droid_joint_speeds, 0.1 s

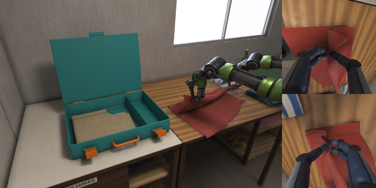R joints -21 10 76 -26 -41 -145, 603 -61 84, 18 0 -98, -98 2 -18, 2, tips 0 -10 143, 12 9 144, -12 9 144. L joints 16 -5 101 19 -49 155, 528 313 131, 18 0 -98, 98 -5 18, 0, tips 0 7 142, 12 -9 145, -12 -9 144. Torso joints 774. Base. Camera -158 949 620, 80 -37 -46, -43 -90 -1

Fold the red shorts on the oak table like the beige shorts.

[-0.05, -0.12, 0.00, -0.20, 0.16, 0.13, 1.00, 0.000, 0.000, 0.000, 0.000, 0.000, 0.000, 0.000, 0.000, 0.000, 0.03, -0.34, 0.02, 0.09, 0.39, -0.18, 1.00, 0.000, 0.000, 0.000, 0.000, 0.000, 0.000, 0.000, 0.000, 0.000, 0.000, 0.000, 0.000, 0.00]
